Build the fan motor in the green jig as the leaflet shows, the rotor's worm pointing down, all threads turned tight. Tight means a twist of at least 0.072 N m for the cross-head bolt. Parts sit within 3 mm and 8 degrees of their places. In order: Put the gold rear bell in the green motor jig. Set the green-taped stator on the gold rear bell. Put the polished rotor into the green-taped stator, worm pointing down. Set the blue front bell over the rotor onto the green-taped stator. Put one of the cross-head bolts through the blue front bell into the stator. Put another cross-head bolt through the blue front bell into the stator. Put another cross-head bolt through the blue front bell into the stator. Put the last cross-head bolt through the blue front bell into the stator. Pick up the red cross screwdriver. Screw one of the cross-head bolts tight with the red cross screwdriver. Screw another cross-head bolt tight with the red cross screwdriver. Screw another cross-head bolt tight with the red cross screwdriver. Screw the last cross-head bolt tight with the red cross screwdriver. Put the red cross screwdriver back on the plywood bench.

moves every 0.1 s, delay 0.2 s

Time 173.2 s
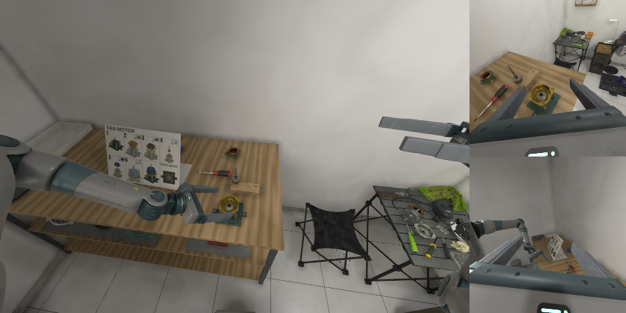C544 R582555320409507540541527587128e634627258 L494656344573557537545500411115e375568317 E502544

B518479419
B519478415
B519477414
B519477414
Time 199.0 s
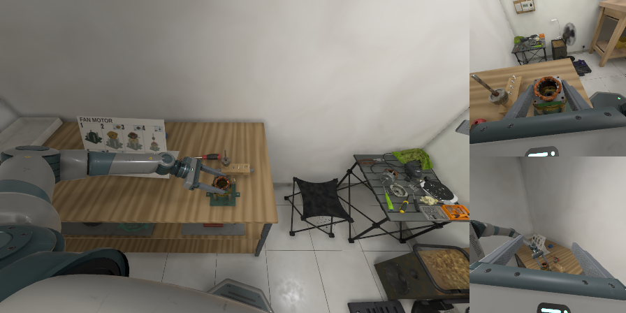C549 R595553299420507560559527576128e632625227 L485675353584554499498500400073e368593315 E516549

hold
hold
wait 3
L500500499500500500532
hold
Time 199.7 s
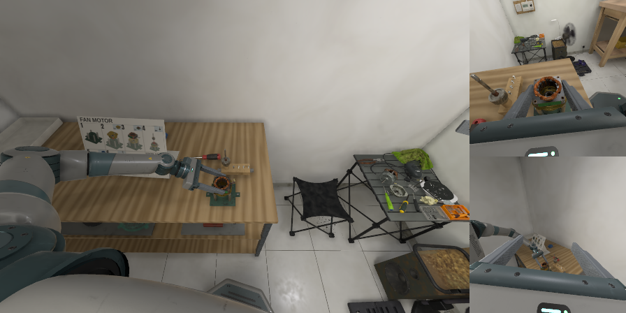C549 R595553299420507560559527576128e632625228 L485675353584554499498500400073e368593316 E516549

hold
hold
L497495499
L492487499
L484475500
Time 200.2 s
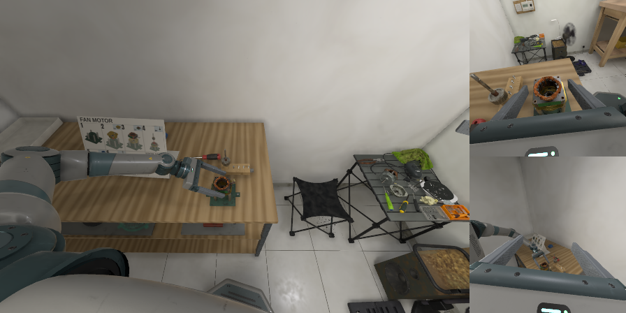C549 R595553299420507560559527576128e632625228 L485675353584554499498500400105e368593316 E516549

L475462501
L474456512
L479457531500499501500
L489465549500498502500
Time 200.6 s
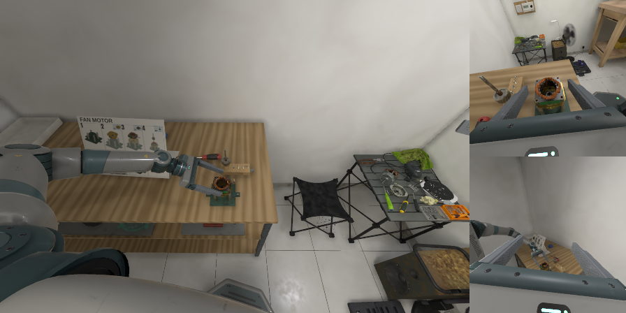C549 R595553299420507560559527576128e632625227 L482670354584555499498500400105e365589314 E516549

L498474564500498503500
L505480571500499503500
L509482574500501503500e539498539
L514491565500501503500
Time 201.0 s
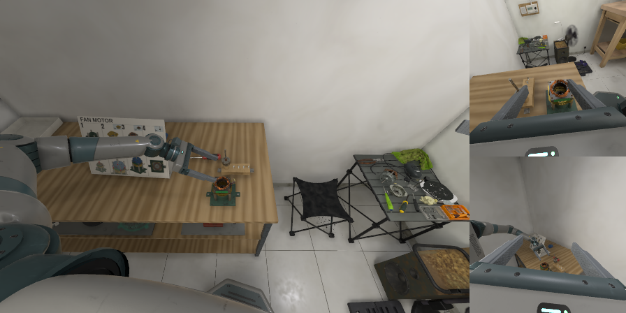C549 R595553300420507560559527576128e632625228 L477659366583556500500500400105e364582317 E516549

L520507547
L525523528500501502500
L526533513
L524533505
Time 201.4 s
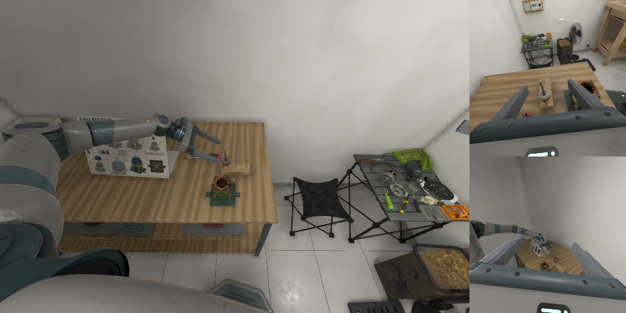C549 R595553299420507560559527576128e632625227 L481657387581558498498499400105e378584328 E516549

L518528501
L513520500
hold
hold
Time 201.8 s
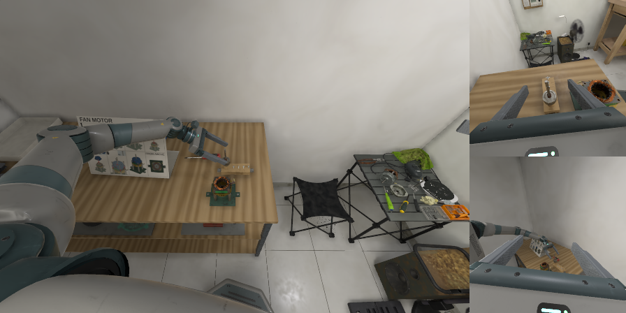C549 R595553299420507560559527576128e632624227 L488665389581559498498499400105e385589331 E516549

hold
hold
hold
L499499499501500500460
L499499499501500500460
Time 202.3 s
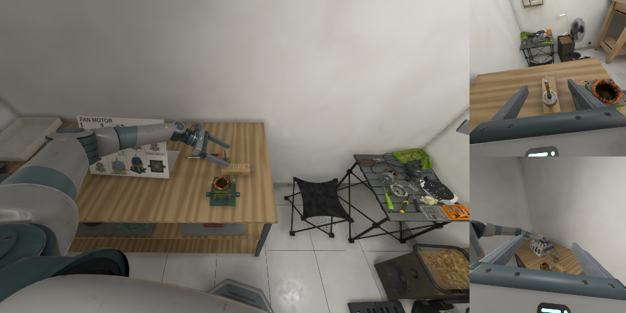C549 R595553299420507560559527576128e632625227 L490668389581559498498500400105e387591331 E516549

L499499499500500500460
L500499499500500500460
L500499499500500500460
L500499499500500500470
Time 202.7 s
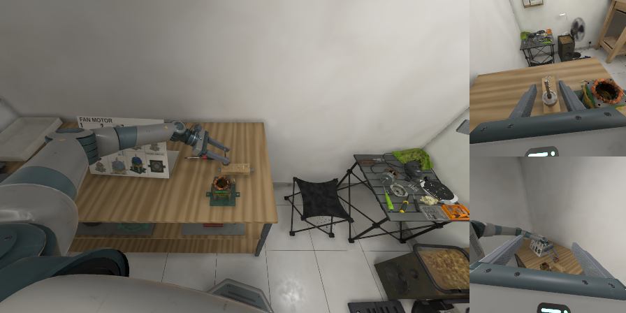C549 R595553299420507560559527576128e632625227 L490668389581559498498500400045e386591331 E516549

hold
hold
L499494499
L499485499
L499472499
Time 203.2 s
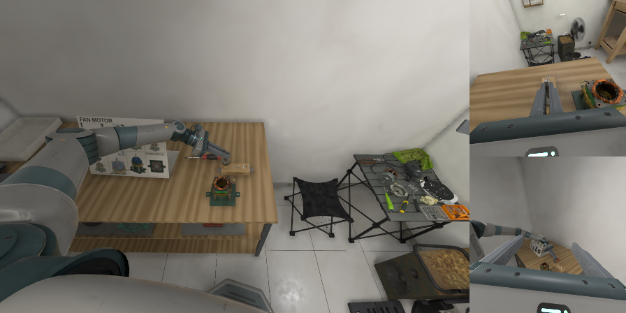C549 R595553299420507560559527576128e632625227 L490668389581559498498500400007e386591331 E516549

L499457499
L500445496
L499436493e482463501
L498438480e476461496
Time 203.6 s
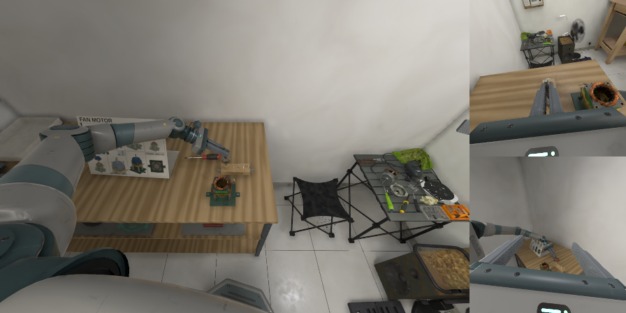C549 R595552299420507560559527576128e632624227 L490661389581559498498500400007e383585331 E516549

L496446463e470463489
L495455446e465466482
L494461436499500500500
L494466431
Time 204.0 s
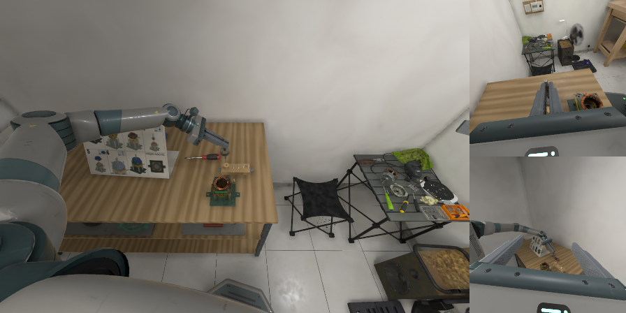C549 R595553299420507560559527576128e632625227 L489644383580560499498500400007e374573329 E516549

L494471429499501500500
L494486436
L496508451
L497527468499501500500
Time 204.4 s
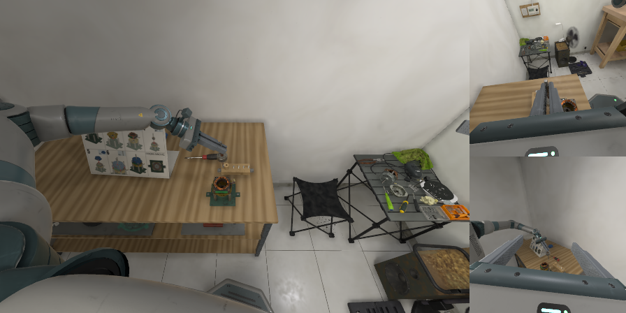C549 R595553299420507560559527576128e632625227 L487634364580560499499500400007e363565321 E516549

L499538483
L499538492
L499532497
L499521498
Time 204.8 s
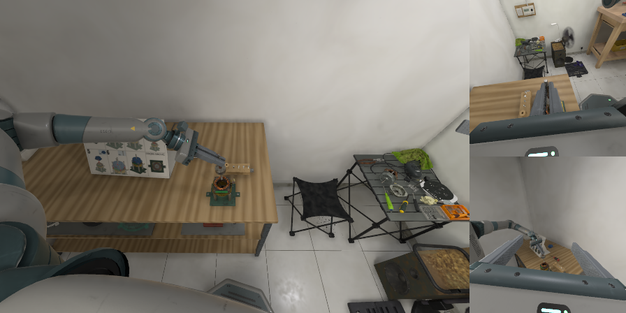C549 R595553300420507560559527576128e632625228 L486641354580560497498499400007e362569320 E516549

L499511498
hold
hold
hold
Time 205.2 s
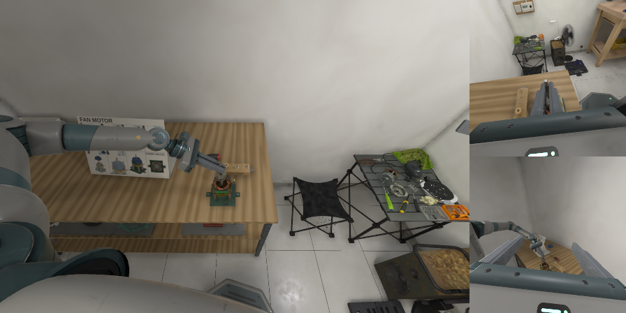C549 R595553299420507560559527576128e632625227 L486648353580560497498499400007e363572319 E516549

L500499499
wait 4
L500500498
L500502498
L500504498
